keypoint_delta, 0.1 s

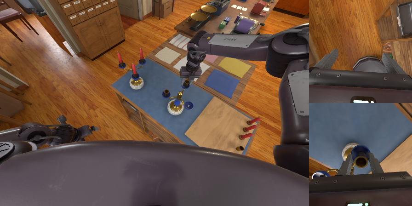R 206 563 459, 1 100 0, 100 -1 1, 41. L -376 617 143, -16 95 26, 86 1 51, 110. Base. Camera 1538, 0 88 48, 100 0 0

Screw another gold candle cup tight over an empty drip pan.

R501500500505499473491500528 L500500500500499500500499500 B500500500
